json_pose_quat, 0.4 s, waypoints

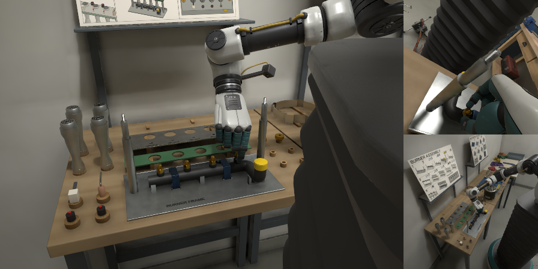R 230 -416 58, 1 1 -100, -32 95 1, 8, tips 15 31 124, 16 62 126, 7 45 63, -10 42 57, -22 42 52. Base. Camera 179 170 393, 20 -88 -44, -98 -22 -2
{"arm": {"position": [0.230, -0.416, 0.058], "rotation": [0.006, -0.162, 0.987, 0.004], "gripper": 0.008, "thumb": [0.015, 0.031, 0.124], "index": [0.016, 0.062, 0.126], "middle": [0.007, 0.045, 0.063], "ring": [-0.010, 0.042, 0.057], "little": [-0.022, 0.042, 0.052]}, "base": [0.000, 0.000, 0.000]}

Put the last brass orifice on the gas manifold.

{"arm": {"position": [0.230, -0.415, 0.058], "rotation": [0.002, -0.341, 0.940, 0.000], "gripper": 0.001, "thumb": [0.015, 0.034, 0.125], "index": [0.016, 0.058, 0.125], "middle": [0.006, 0.044, 0.074], "ring": [-0.009, 0.040, 0.065], "little": [-0.021, 0.039, 0.059]}}
